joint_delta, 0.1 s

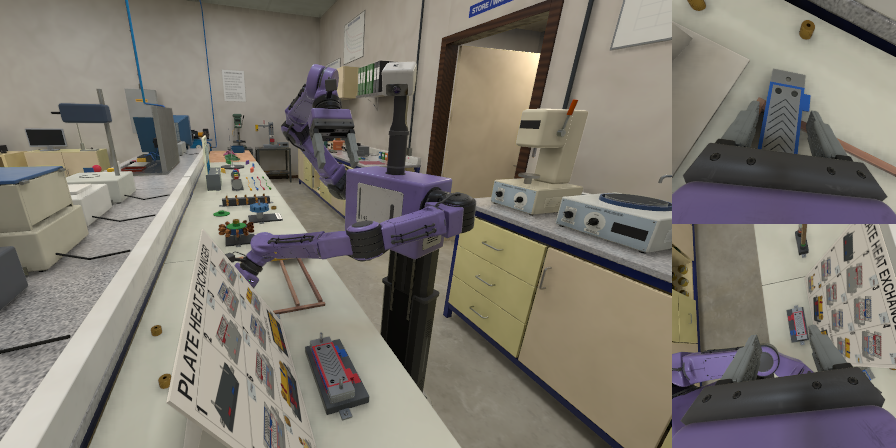R joints 139 12 87 77 110 83 -21, 429 131 1416, 22 55 -81, 93 -37 0, 67. L joints 81 -15 77 53 26 74 60, 619 -160 968, 67 -5 -74, -8 -100 0, 67. Torso joints 839. Base. Camera 887 649 1505, -62 -71 -33, -76 66 2

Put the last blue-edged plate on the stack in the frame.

L500499500499501500499460 B500500500
